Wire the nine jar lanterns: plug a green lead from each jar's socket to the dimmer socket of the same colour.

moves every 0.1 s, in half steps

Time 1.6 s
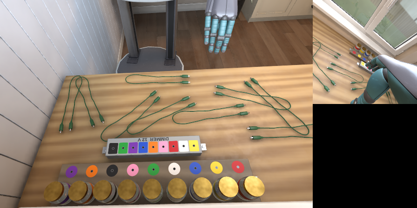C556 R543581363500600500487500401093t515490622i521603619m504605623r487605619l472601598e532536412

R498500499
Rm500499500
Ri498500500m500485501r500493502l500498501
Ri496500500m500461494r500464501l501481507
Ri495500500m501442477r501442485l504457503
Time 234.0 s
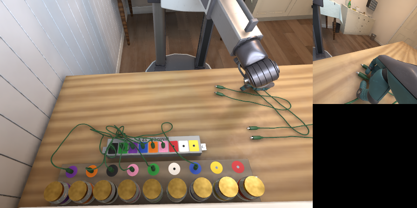C556 R589644365489597519587500550007t517529604i518566605m506536587r491531578l482532571e567592362

R497514500
R498508499
hold
hold
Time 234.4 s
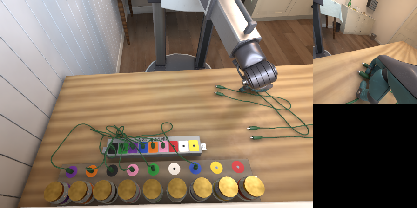C556 R589646365489598519587500550007t517529604i518566605m506536587r491531578l482532571e567593362

Rt500500499
Rt500503500i500497500
Rt500505500i501495500
Ri501495499
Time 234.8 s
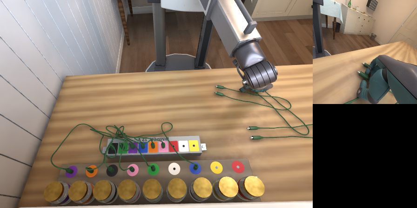C556 R589646365489598519587500550003t518531604i518563605m506536587r491531578l482532571e567593362

R497502500i501495499
Ri501495499
Rt500503500i500495499
Rt500503500i500495499
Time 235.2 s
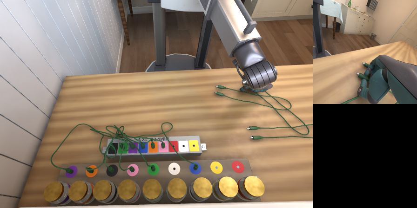C556 R589646365489598519587500550000t517533604i519558604m506536587r491531578l482532571e567593363

Rt500503498i500497498
Rt501510495i502491494m500499496r500499496l501500497
Rt502516491i503486490m500498496l502499496
Rt502516491i504485489m500498496r500499496
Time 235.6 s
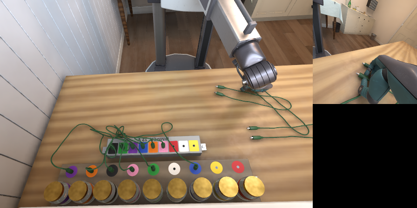C556 R589646365489598519587500550000t518535604i519557603m506535584r492531575l482531567e567593363

Rt502516491m500498496r500499496l502500496
Rm500498496r500499496l502499496
Rm500499496r500499496
R498502499m500499496r500499496l501499496
Rm500499496r500499496l501500496
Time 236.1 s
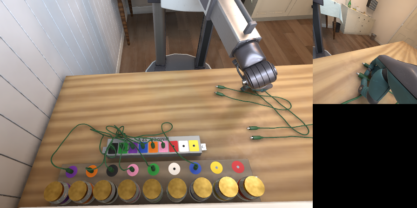C556 R589646365489598519587500550000t518536604i519557603m506533579r492529571l483530562e567593362

Rm500499496r500499496
Rm500499496r500499496l500500498
Rm500499496r500500496l500500498
hold
Rm500500497r500500497l500501499
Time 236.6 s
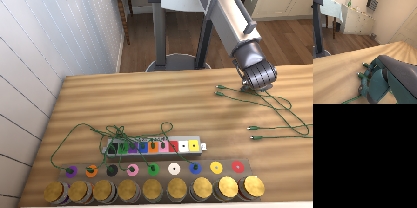C556 R589646365489598519587500550000t518536604i519557603m507531573r492529566l483530557e567593362

R491490492499504502500
R477472481493510502500m500501498r500500497
R463460472486516507500
R456464466481522513500
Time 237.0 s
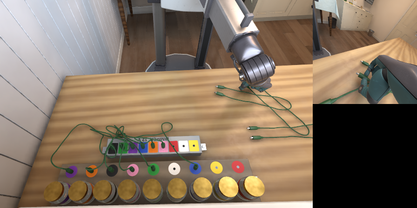C556 R583640361487598514590506542000t518536605i519557603m507532570r492528564l483531557e563588363

R456474466480526517500
R456478466482528519500
R457482467482528519500
R457484464480528517500
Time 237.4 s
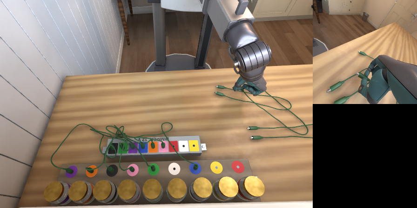C556 R574636354476597504595523521000t518536605i519557603m507532570r492528564l483531557e557580366

R454486464479530516500
R454486464479530516500
R454486464479530516500
R455486463480528515500
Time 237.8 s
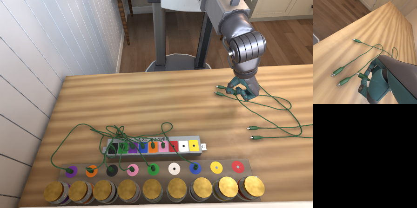C556 R564633346465594497594535496000t518536605i519557603m507532570r492528564l483531557e553575369

R451488462478530513500
R451488462478530513500
R450488461478530513500
R450488461477528512500
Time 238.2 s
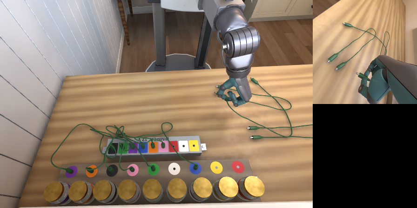C556 R554630338455589492586541470000t518536605i519557603m507532570r492528564l483531557e549572371

R448488459474528512500
R445488457474528512500
R443488455474528509500
R443488455474526509500
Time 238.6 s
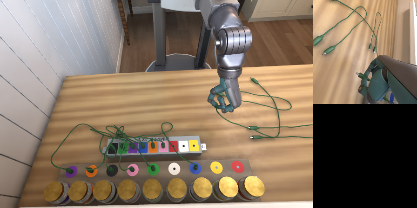C556 R542627329447584487575539446000t518536605i519557603m507532570r492528564l483531557e545572372

R442490454472526508500
R440490453470526508500
R439490452471526507500
R437488450469524506500
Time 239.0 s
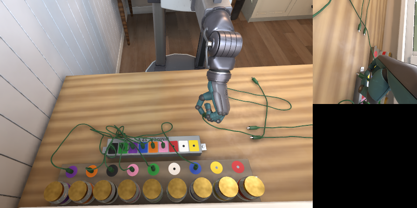C556 R530625319440578481561530426000t518536605i519557603m507532570r492528564l483531557e541574371

R434490448466522506500
R431490445466520506500
R428492443466518503500
R427492441465516502500
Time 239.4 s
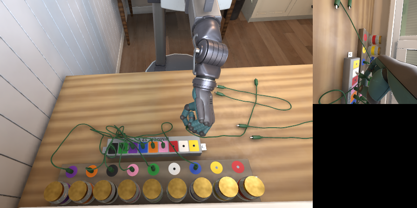C556 R515622307434570473548512413000t518536605i519557603m507532570r492528564l483531557e534578368

R431496445470512501500
R443502455480508502500
R462506468489506501500
R480504483494502501500
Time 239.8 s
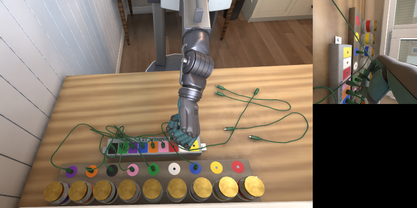C556 R504622299432566468543501410000t518536605i519557603m507532570r492528564l483531557e527583363

R494502495497500500500
hold
hold
R500500500
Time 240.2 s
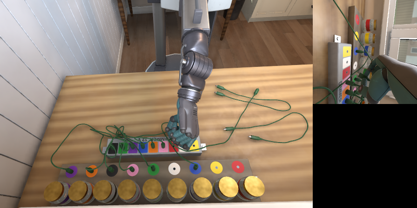C556 R504622298432566467543500410000t518536605i519557603m507532570r492528564l483531557e526583363

hold
R500500500
hold
hold
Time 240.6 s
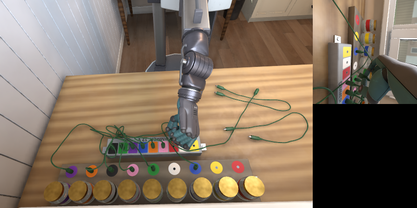C556 R504622299432566467543500410000t518536605i519557603m507532570r492528564l483531557e526583363

hold
R498500499t502519486i504482486
R498502496499500502500t502520486i504481486
R500514497494500513500
R503526500489500525500i504481485
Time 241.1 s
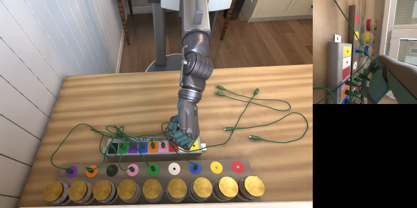C556 R504623298430563466543500410000t517536605i520556603m507532570r492528564l483531557e527585363

R506528502488500527500t503519487i504482487m500500499l501500500
R507526504488500524500t503515490i503486491r500500498l501500499
R506524502492500516500t502510493i502490494
R503522500495500509500
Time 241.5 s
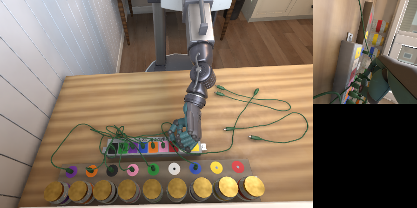C556 R506628299421547462543500410000t517536605i519556604m507532569r492528563l483531556e533595366

R491514498l500500501
R486504498499500502500
R487498497t502511493i503488493
R493498496l501500501
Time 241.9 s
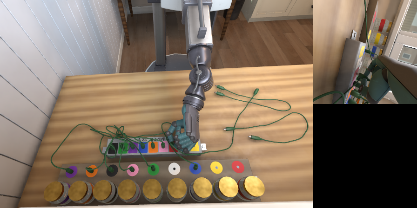C556 R504630298420545461543500410000t517536605i519557604m507532569r492528563l483531556e532598366

R495502496
R498506499
R502508501
R505508504t502512492i503487492r499501500
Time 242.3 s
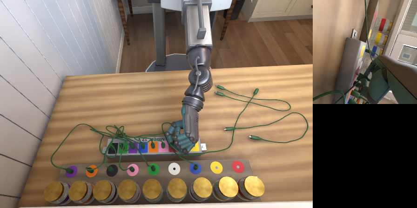C556 R504630298420545461543500410000t517536605i519557604m507532569r492528563l483531556e532598366

R506508505t502514490i503486490
R507510504t503516489i504484488
R503510503t503518487i504483486
R500510500t504520485i504481485
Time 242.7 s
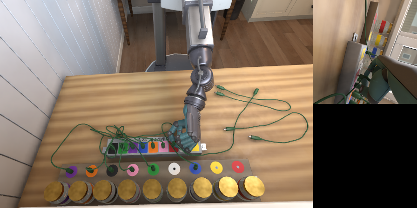C556 R505631299420545461543500410000t516536605i519556604m507532569r492529564l483531556e533599366

hold
R496508499t505521485
hold
R497506500
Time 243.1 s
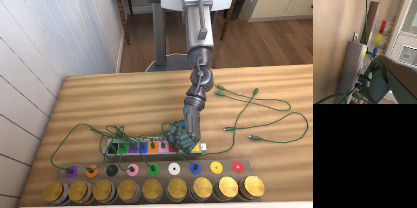C556 R505631299420545461543499410000t516537605i519556604m507532569r492529564l483531556e533599366

hold
hold
R500510500t505523481i505478481m500500501
R502514501t506527476i506475476
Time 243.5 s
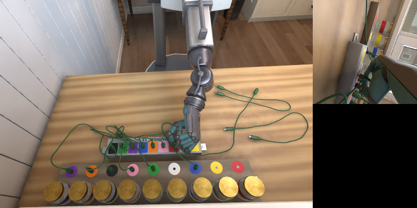C556 R505631299420545461543499410000t515537605i519556604m507532569r492529564l483531556e533599366

R499518502t506528475
R493520499i507475475
R494522498
R496522499
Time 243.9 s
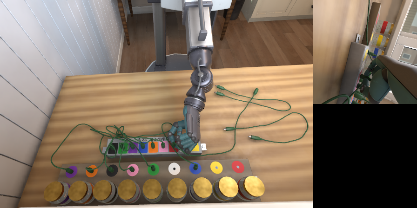C556 R505633299420545461543499410000t514538604i519557604m507532570r492529564l483531556e533601366

hold
hold
hold
hold
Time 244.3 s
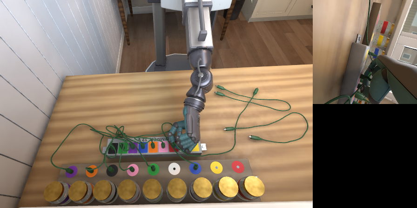C556 R505633299420546461543499410000t514538604i519557604m507532570r492529564l483531556e533601366

R497506500
R497500500
R497496500
R497496500
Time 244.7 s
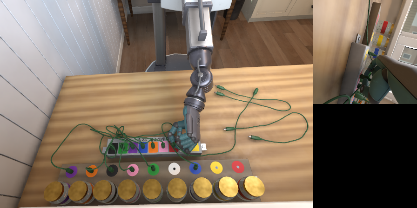C556 R505633299420546461543500410000t515538605i519557604m507532570r492529564l483531556e533600367

Rt506524480i506476479m500500499r500500498
Rt506523481i506477480
Rt506525478i506476477
Rt506527475i507474474r500500499
Rt507528477i507474475l500500501
Rt505521483i505480483m500500503r499500503l500500502
R498500499t503506494i501495496m500502510r499501509l500500509
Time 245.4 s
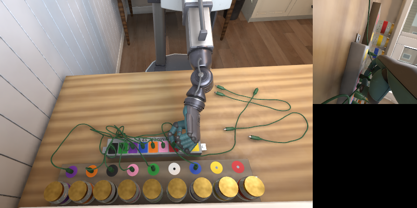C556 R505633299420545461543500410000t516537605i519557604m507532571r492529565l483531557e533600367

Rt502494499i499508501m500501513l500501513
R502498501t501491500i498510502m499503513
R512494505t500490501i498510502r500501503
R519492508t500495500m500503505r500501503
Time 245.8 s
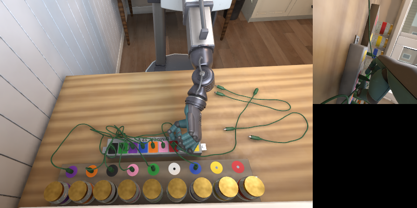C556 R507632300420545461543500410007t517529605i518567605m506535585r492530575l482531568e534599367

R522492511i500501500r500501503
R521494509r500501503l500501502
R513496506t500501500l500501502
hold
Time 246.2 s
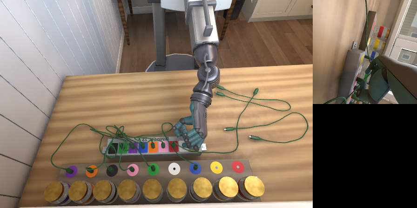C556 R511630302420545461543500410008t517529604i518567605m507536587r492532578l482532570e537598369

Ri500499500
hold
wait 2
R512484505
R525468513
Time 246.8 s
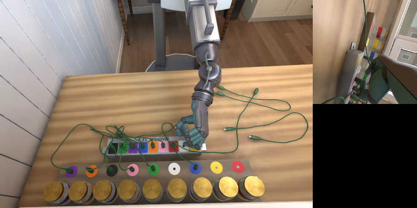C556 R512628302420545461543500410007t517529604i518566605m507537587r492532578l482532570e538597370

R537462521505498494500
R544466526513494487500
R547480531518492481500
R551492535521492475500
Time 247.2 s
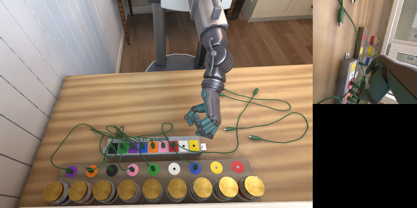C556 R522623308426556463547504412007t517529604i518566605m507537587r492532578l482532570e543587374

R553500536522490474500
R555502538523490472500
R555504538523490472500
R555506538523490472500
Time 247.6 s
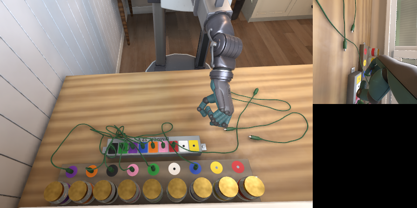C556 R535624317441575469554508416007t517529604i518566605m507537587r492532578l482532570e545580378

R555506538523490472500
R553506536523490472500
R553508536523490472500
R553510536523490472500
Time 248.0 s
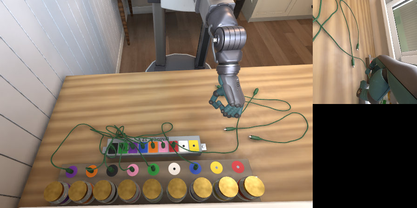C556 R547626325459588478562509422007t517529604i518566605m507537587r492532578l482532570e546576380

R552510538525490474500
R552508538526490472500
R555510538524490471500
R555512538524490471500
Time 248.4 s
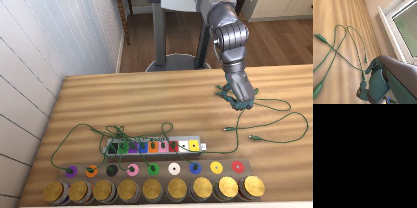C556 R560628334478597491570509429007t517529604i518566605m507537587r492532578l482532570e546574380

R555512541526490472500
R556512542526488472500
R556514539524490471500
R556514539526490469500
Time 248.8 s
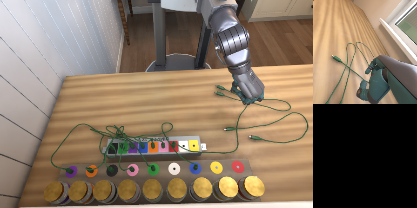C556 R573631343498600506577505436007t517529604i518566605m507537587r492532578l482532570e548576379

R555516538527490471500
R553518539525490474500
R547522534519492480500
R537524528513494485500
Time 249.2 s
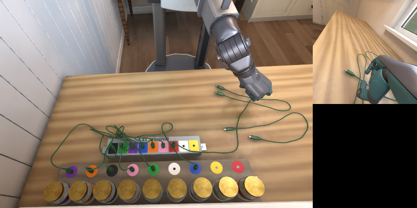C556 R585634351514597521582501442007t517529604i518566605m507537587r492532578l482532570e550582378

R521518515508498491500
R506508505
hold
hold
hold
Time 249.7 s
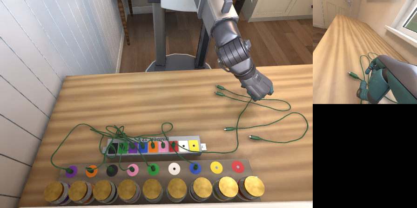C556 R587636352516596523582500442007t517529604i518566605m507537587r492532578l482532570e551585378

hold
hold
R496500499
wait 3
R506506505501500498500
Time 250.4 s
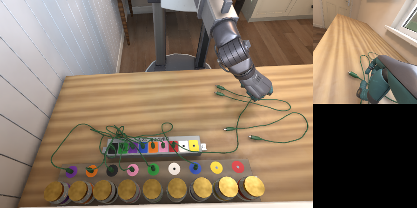C556 R587636352517596523582500442007t517529604i518566605m507537587r492532578l482532570e551585378

R515512510501502498500
R520518514
R520520514500502500500
R517524511500502500500
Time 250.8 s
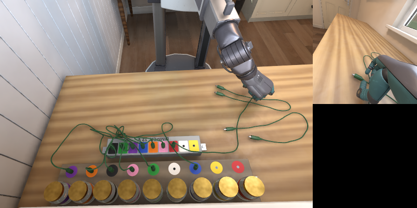C556 R591640355517596524581500441007t517529604i518566605m507537587r492532578l482532570e554588381

R511526509
R506524505
R505520504
R502516501
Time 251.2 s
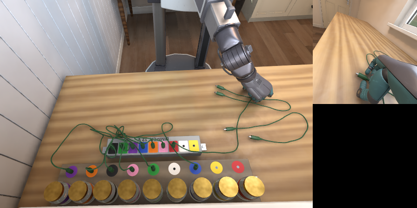C556 R593645357517596524581500441007t517529604i518566605m507537587r492532578l482532570e555592382

R500512500
R498506499
hold
R497502500
hold
Rt500501500i500499500
Rt500504500i500496500
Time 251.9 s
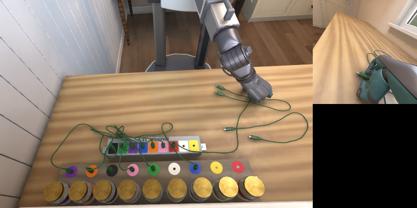C556 R593646357517596523581500441006t517530604i518566605m507537587r492532578l482532570e556593382

hold
Rt500504500i500496500
Ri501495499
Rt500502500
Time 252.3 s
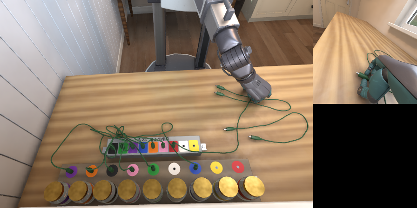C556 R593646357517596524581500441000t518534604i519560604m507537587r492532578l482532570e556593382

Rt500502500i501495499
Rt500500499i500498499r500500499
Rt500507496i501493495m500498497r500499496l501500497
Rt501513493i502488492m500498496l502499496
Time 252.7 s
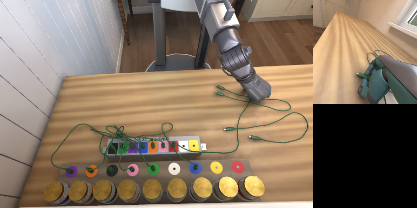C556 R593646357517596524581500441000t518535603i519558603m507536585r492531577l482532569e556593382

Rm500498496r500499496
Rt501506497i501494497m500498496r500499496l502499496
R498500499t501508495i498493496m500498496r500499496l501499496
Rt502509494i498492495m500499496r500499496
